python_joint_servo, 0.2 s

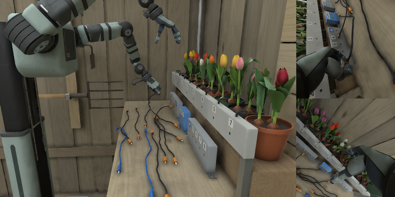R joints 131 -12 73 61 76 -12 -16, 549 81 1210, 0 0 -100, 100 0 0, 81, tips 13 -10 103, 18 89 104, 3 90 105, -11 90 102. L joints 106 18 -33 87 -58 17 -90, 539 385 882, 44 30 -85, -49 87 6, 3, tips 15 -28 90, 15 -48 92, 5 -38 52, -8 -36 47. Torso joints 798. Base. Camera 405 -891 1198, 5 96 -26, 100 -6 -1
right.servo_j([2.295, -0.210, 1.274, 1.058, 1.332, -0.218, -0.288])
right.gripper.move(0.081)
right.move_thumb(0.013, -0.010, 0.103)
right.move_index(0.018, 0.089, 0.104)
right.move_middle(0.003, 0.090, 0.105)
right.move_ring(-0.011, 0.090, 0.102)
left.servo_j([1.848, 0.318, -0.582, 1.517, -1.008, 0.290, -1.566])
left.gripper.move(0.003)
left.move_thumb(0.015, -0.028, 0.090)
left.move_index(0.015, -0.048, 0.092)
left.move_middle(0.005, -0.038, 0.052)
left.move_ring(-0.008, -0.036, 0.047)
torso.move(0.798)
base.move(0.000, 0.000, 0.000)

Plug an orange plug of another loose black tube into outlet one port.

right.servo_j([2.295, -0.212, 1.273, 1.056, 1.332, -0.218, -0.288])
left.servo_j([1.874, 0.288, -0.621, 1.501, -1.089, 0.177, -1.636])
left.gripper.move(0.000)
left.move_thumb(0.016, -0.040, 0.084)
left.move_index(0.018, -0.035, 0.084)
